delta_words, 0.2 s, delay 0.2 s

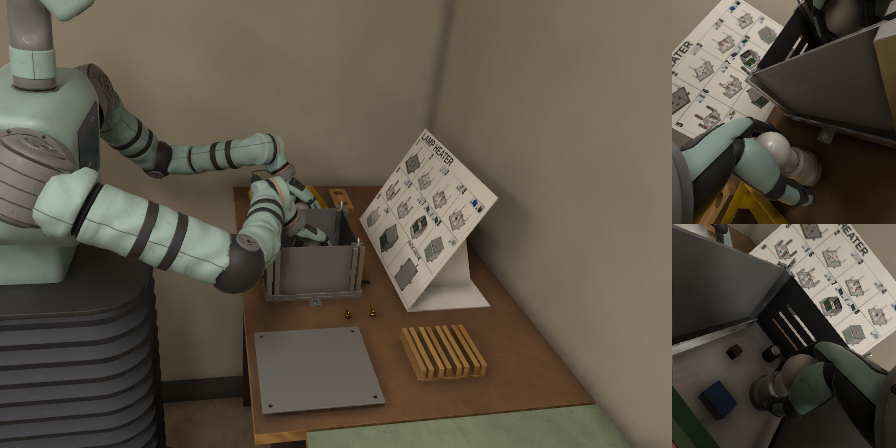R -5 660 1079, 0 100 1, 94 0 33, 29, tips 13 18 104, 20 58 105, 6 59 105. L -38 664 1283, 0 100 0, -98 0 20, 68, tips 13 1 105, 20 -79 106, 5 -79 106. Base. Camera 708, 4 46 89, 100 -8 0

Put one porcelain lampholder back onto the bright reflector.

R left 1 down 2 away 1 tipleft 1 close 15t502516497i498490497m500493498 L down 7 tipaway 0 close 3t500497500i500501500m500502500 B500500500
